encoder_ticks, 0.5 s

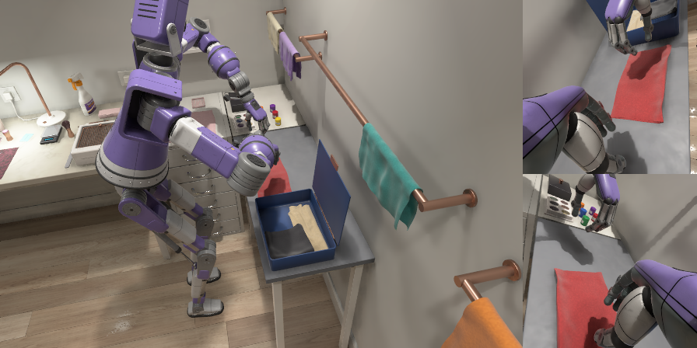R joints 86 42 -104 119 32 -41 45, 374 -10 823, -2 5 -100, 58 81 3, 36, tips 15 22 125, 21 72 125, 4 72 125, -12 73 121. L joints 106 72 -123 124 53 -31 21, 364 218 838, -9 9 -99, -68 72 13, 36, tips 15 -21 125, 21 -72 125, 4 -72 125, -12 -73 122. Torso joints 460. Base. Camera 232 -1134 1757, 8 75 -65, 99 -16 -6
3030,2528,869,3401,2408,1582,2557,36,15,22,125,21,72,125,4,72,125,-12,73,121,3259,2865,652,3455,2649,1690,2291,36,15,-21,125,21,-72,125,4,-72,125,-12,-73,122,460,0,0,2048

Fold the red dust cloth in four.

3201,2419,703,3259,2791,1769,2203,35,15,22,125,21,72,125,4,72,125,-12,73,121,3265,2865,649,3452,2664,1688,2272,36,15,-21,125,21,-73,126,4,-72,125,-12,-73,122,460,0,0,2048
